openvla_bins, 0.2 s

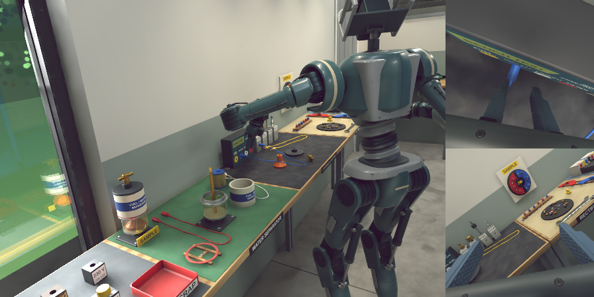R 799 -194 1582, -57 -13 81, 81 9 58, 110. L 126 -7 1558, -21 87 44, 43 -32 84, 32. Base. Camera 567, -10 -95 -31

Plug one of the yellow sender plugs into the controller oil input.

128 128 128 128 128 128 255 144 112 137 125 101 119 73 128 128 128
